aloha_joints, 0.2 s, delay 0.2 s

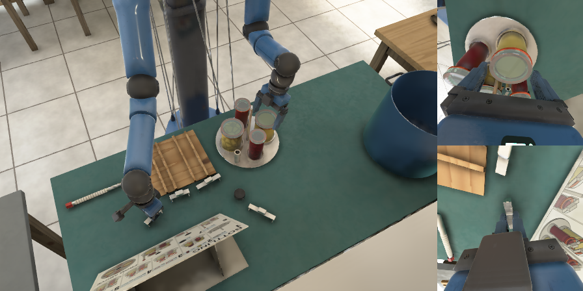R joints 23 23 67 0 -90 -138, 537 -406 41, 0 1 -100, 90 43 0, 15. L joints -12 -4 117 14 -105 -58, 406 91 129, 7 -25 -97, 97 25 0, 93. Torso joints 715. Base. Camera 972 -371 1013, -50 24 -83, 44 90 0
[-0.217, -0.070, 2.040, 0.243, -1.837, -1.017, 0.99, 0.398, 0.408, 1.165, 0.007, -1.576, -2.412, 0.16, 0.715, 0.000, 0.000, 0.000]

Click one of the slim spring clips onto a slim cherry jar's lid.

[-0.216, -0.068, 2.058, 0.244, -1.856, -1.013, 1.00, 0.398, 0.402, 1.199, 0.007, -1.603, -2.411, 0.00, 0.716, 0.000, 0.000, 0.000]
